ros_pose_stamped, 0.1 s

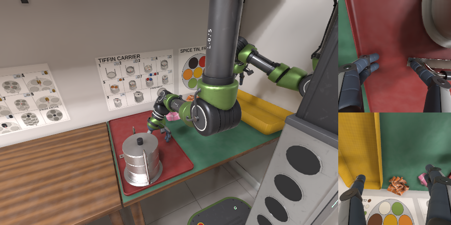R 417 -202 234, 18 0 -98, -17 99 -3, 126, tips 0 -75 146, 12 74 147, -12 74 147. L 386 278 29, -1 -5 -100, 3 100 -5, 68, tips 0 43 145, 12 -42 146, -12 -42 146. Base. Camera -228 466 570, 80 -33 -50, -40 -92 -4
right_pose: {position: {x: 0.4174, y: -0.2021, z: 0.2335}, orientation: {x: -0.085, y: 0.992, z: -0.009, w: 0.088}}
right_gripper: {position: 0.1261}
right_thumb: {thumb_x: 0.0000, thumb_y: -0.0749, thumb_z: 0.1456}
right_index: {index_x: 0.0115, index_y: 0.0736, index_z: 0.1467}
right_middle: {middle_x: -0.0115, middle_y: 0.0737, middle_z: 0.1467}
left_pose: {position: {x: 0.3859, y: 0.2776, z: 0.0287}, orientation: {x: -0.016, y: -1.000, z: 0.024, w: 0.004}}
left_gripper: {position: 0.0679}
left_thumb: {thumb_x: 0.0000, thumb_y: 0.0432, thumb_z: 0.1452}
left_index: {index_x: 0.0115, index_y: -0.0415, index_z: 0.1463}
left_middle: {middle_x: -0.0115, middle_y: -0.0420, middle_z: 0.1465}
base: {forward: 0.0000, left: 0.0000, turn_left: 0.000}

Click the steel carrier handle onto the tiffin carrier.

right_pose: {position: {x: 0.4172, y: -0.2021, z: 0.2336}, orientation: {x: -0.085, y: 0.992, z: -0.009, w: 0.088}}
left_pose: {position: {x: 0.3850, y: 0.2755, z: 0.0262}, orientation: {x: -0.016, y: -1.000, z: 0.024, w: 0.004}}
left_gripper: {position: 0.0680}
left_thumb: {thumb_x: 0.0000, thumb_y: 0.0434, thumb_z: 0.1453}
left_index: {index_x: 0.0115, index_y: -0.0419, index_z: 0.1463}
left_middle: {middle_x: -0.0115, middle_y: -0.0425, middle_z: 0.1463}
